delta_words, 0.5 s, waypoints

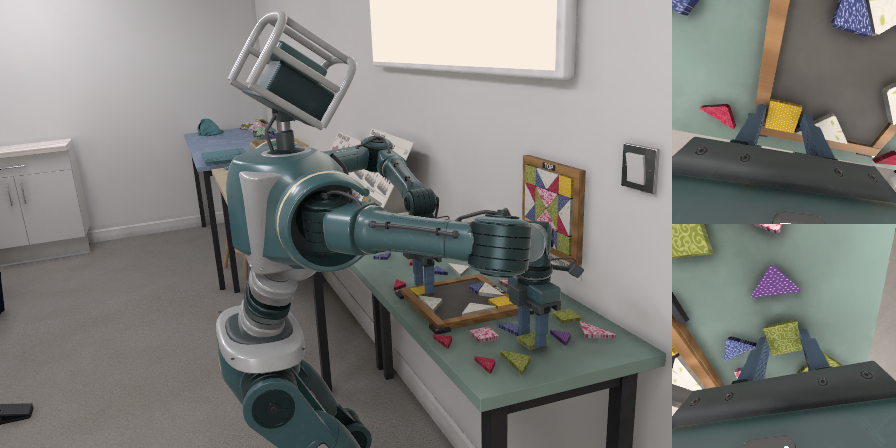R 348 605 1121, -1 100 0, 31 0 -95, 43. L 168 593 1389, 0 100 0, 29 0 -96, 49. Base. Camera 628, -2 29 96, 100 8 0

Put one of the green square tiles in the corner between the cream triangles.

R left 25 up 48 away 24 cw 16 close 8 L right 20 up 35 away 28 ccw 14 open 3 B500500500
